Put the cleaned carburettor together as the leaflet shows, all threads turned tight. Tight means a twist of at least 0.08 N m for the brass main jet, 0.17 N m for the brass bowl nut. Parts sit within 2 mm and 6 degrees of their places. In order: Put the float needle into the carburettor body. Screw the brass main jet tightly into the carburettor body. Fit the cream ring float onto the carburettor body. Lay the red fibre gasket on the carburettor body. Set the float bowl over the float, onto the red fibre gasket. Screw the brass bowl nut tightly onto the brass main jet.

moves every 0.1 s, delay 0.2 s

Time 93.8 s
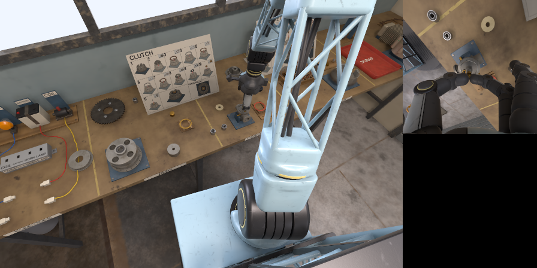C558 R551677404500600500528500596000t500486658i530595676m500509661r470595676e540515337

R502500499500549500500
R502500499500549500500
R501501499500549500500
R501501499499550500500
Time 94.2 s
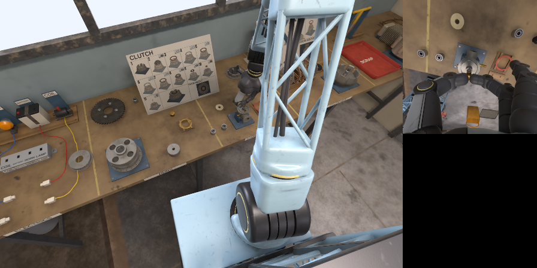C558 R551677404500600500590500543000t500485658i530595676m500509660r470595676e531516337

R501501499499550500500
R501501499500549500500
R501501499500549500500
R501501499500550500500
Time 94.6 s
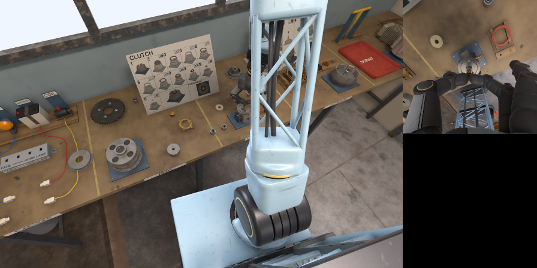C558 R552677404500600500598500478000t500485658i530595676m500509660r470595676e524517338

R501501499500539500500
R501500500500518500500
hold
R501501500
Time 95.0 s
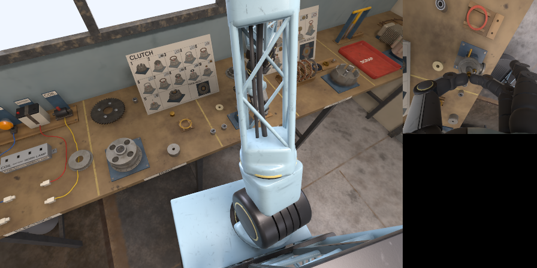C558 R552677403500600501561501421000t500485658i530595676m500509660r470595676e516518339

hold
R500500500500500500500
hold
hold
hold
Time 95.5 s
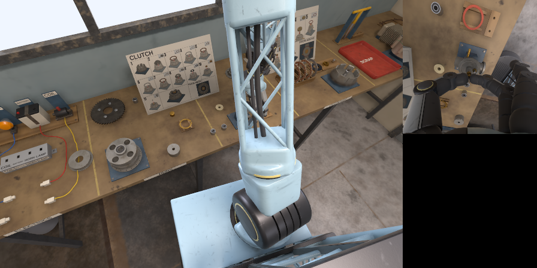C558 R551677404500600501558501418001t500485658i530595676m500509661r470595676e515519339

Rt500503498m500495498
R501501499499498500500t500501500m500499500
R501501499499496500500t500499500m500501500
R501501500500492500500
R500500500500476500500t500499500m500502500
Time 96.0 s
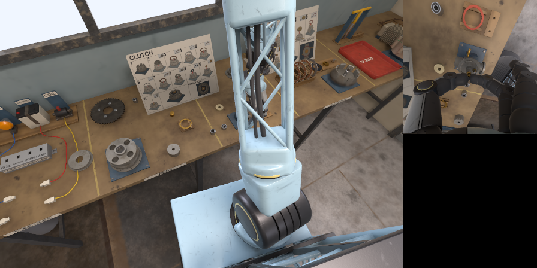C558 R551677404500600500559500419001t500485658i530595676m500509661r470595676e515519339

R500500500500459500500t500498500m500502500
R501500500500451500500t500495500m500505500
R500500500500450500500t500494500i500513493m500507500r500513493
R499500501500450500500i500517491r500517491
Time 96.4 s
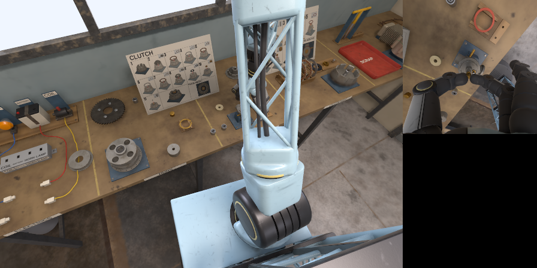C558 R552677403500600500588500452004t500483658i530595676m500511661r470595676e522517339

R499500501500451500500t500499500i500517490r500516490
R500499501500451500500t500502500i500516489r500516489
R500499501500450500500i500513490r500513490
R500500501500450500500
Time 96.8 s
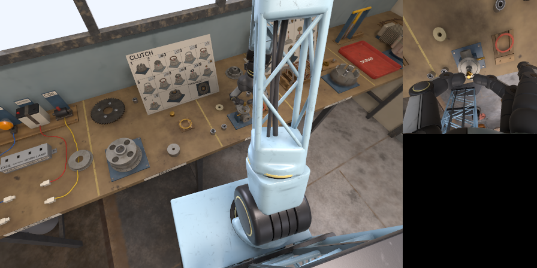C558 R552678404500600500599500516015t500479658i530611668m500517661r470611668e528516338

R499501500500451500500i500504496r500504496
R499500500500451500500i500502498
R499500500500451500500i500502498r500504496
R500500500500451500500i500504496
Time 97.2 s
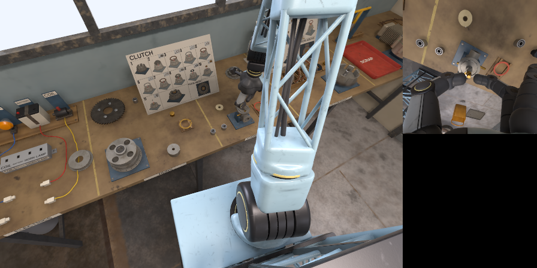C558 R551678404500600499561500579013t500481658i530623659m500517661r470621660e536515337

R499500500500451500500
R499499500500450500500i500504496
R499500500500450500500i500503497
R500500499500451500500
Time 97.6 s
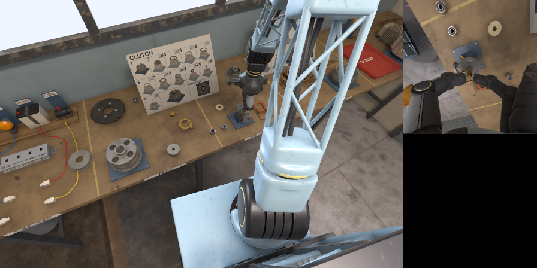C558 R551678404501600500481501598013t500481658i530622660m500517661r470621660e545515336

R500500499500451500500
R499500499500451500500
R500500499500451500500i500503497
R500500499500450500500
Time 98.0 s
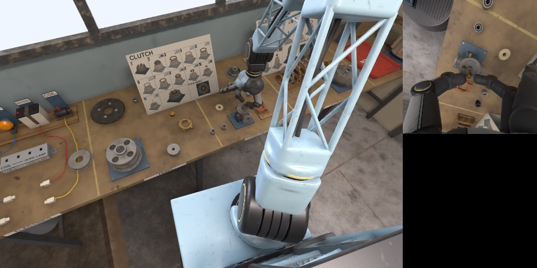C558 R551677404501600500419501559013t500481658i530621660m500517661r470621660e552515335

R500500499500454500500
R500500500500472500500i500503497
R500500500500490500500
Ri500503497
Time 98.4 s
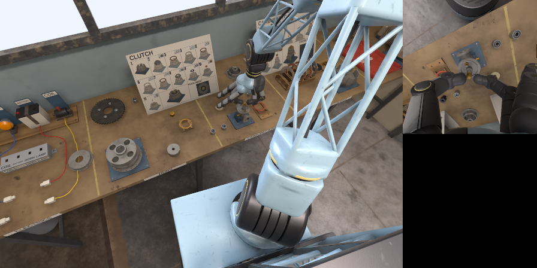C558 R551677404501600500400501493013t500481658i530620661m500517661r470621660e559516335

Ri500503497
Rt500502500i500506495m500498500r500504496
Rt500505500m500494500
R500500500500501500500
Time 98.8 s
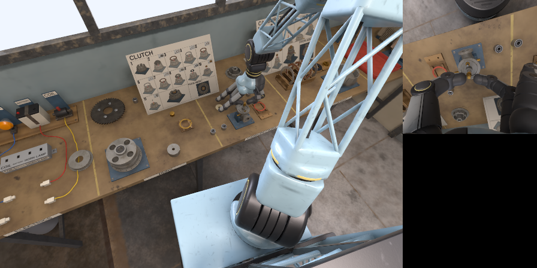C558 R551677404501600500401501490013t500481658i530618663m500517661r470621660e559516335

Rt500505499i500503497m500494499r500504496
Rt500504499m500494499
Rt500500499m500499499
Rt500501498i500501499m500497498r500503497
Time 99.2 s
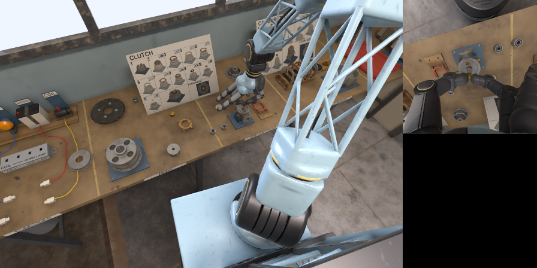C558 R551678404501600500400501491002t500485658i530623658m500511660r470620661e559516335

R500500500500503501500i500498501r500500499
R500500500500508501500t500503499i500496503m500495498r500498502
R500500500500524500500t500504498i500495504m500495497r500497502
R500500501500541500500i500497502m500494497r500497502
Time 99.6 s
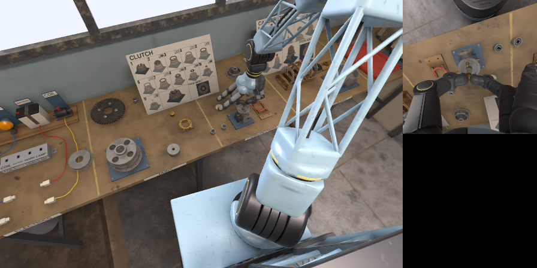C558 R550678404500600500400500496001t500485657i530616664m500510660r470616664e559516335

R500500501500549500500t500504498i500497502m500492496r500496503
R500500501500550500500i500498501r500498501
R500500501500550500500i500499500r500499501
R501501501500549500500i500501499
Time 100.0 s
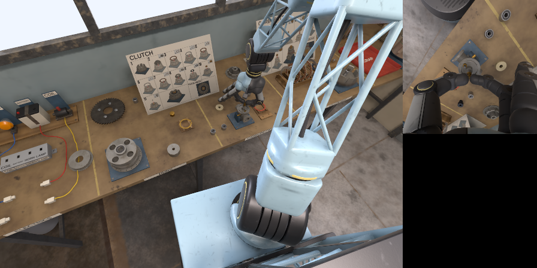C558 R551677404500600500420500559001t500486658i530607671m500510660r470609670e551515335

R501501501500549501500
R501501500500550501500
R501501500500550500500
R502501500499549500500
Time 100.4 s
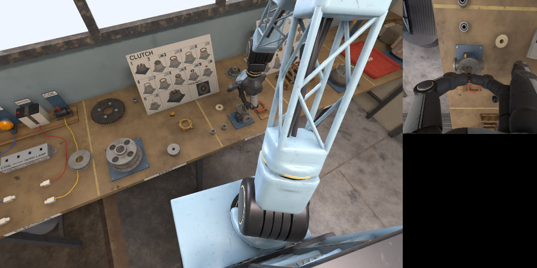C558 R551677404500600500473500596001t500486658i530603673m500510660r470607671e546515336

R502501500499549500500
R502501499500550500500
R501501499500550500500
R501501499500549500500
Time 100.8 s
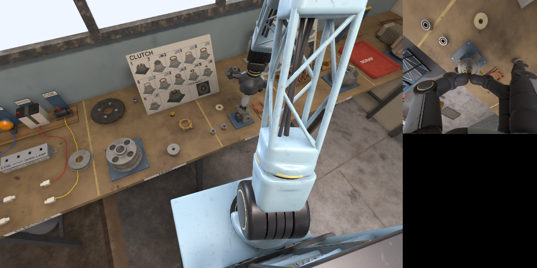C558 R551677404500600500554500584001t500485658i530603673m500510660r470607671e536515337

R501501498500549500500
R501501498500550500500
R501501498500550500500
R501501498500549500500
